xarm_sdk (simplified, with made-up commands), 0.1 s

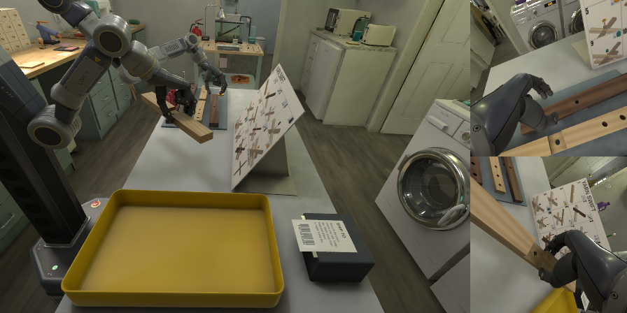R 495 -119 978, 18 -18 -97, 73 68 1, 34, tips 15 23 124, 23 72 125, 6 72 125, -10 43 56, -22 42 51. L 564 357 877, 2 -34 -94, -100 -5 0, 37, tips 15 -23 123, 23 -75 125, 6 -76 124, -10 -40 65, -22 -39 59. Base. Camera 632 -710 1276, 4 81 -58, 100 0 6
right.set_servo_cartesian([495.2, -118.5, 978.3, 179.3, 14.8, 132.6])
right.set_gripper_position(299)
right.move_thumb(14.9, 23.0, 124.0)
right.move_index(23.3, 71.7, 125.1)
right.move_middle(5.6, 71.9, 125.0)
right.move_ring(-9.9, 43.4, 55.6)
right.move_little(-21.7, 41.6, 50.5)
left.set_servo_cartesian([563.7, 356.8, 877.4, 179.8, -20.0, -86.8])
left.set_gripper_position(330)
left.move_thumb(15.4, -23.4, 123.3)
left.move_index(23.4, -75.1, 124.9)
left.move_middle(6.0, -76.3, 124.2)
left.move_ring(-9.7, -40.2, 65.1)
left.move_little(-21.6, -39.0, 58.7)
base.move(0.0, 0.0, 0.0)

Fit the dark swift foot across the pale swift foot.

right.set_servo_cartesian([495.1, -118.1, 978.9, 179.3, 14.6, 132.6])
right.set_gripper_position(170)
right.move_thumb(18.4, 57.1, 110.9)
right.move_index(21.5, 52.8, 119.2)
right.move_middle(4.9, 55.8, 119.5)
right.move_ring(-10.0, 42.8, 55.8)
right.move_little(-21.3, 41.6, 50.5)
left.set_servo_cartesian([563.6, 356.3, 878.2, 179.8, -20.0, -86.8])
left.set_gripper_position(465)
left.move_thumb(15.3, -13.0, 124.1)
left.move_index(23.5, -80.7, 125.5)
left.move_middle(6.0, -80.3, 124.9)
left.move_ring(-9.7, -40.2, 66.3)
left.move_little(-21.4, -38.9, 58.9)
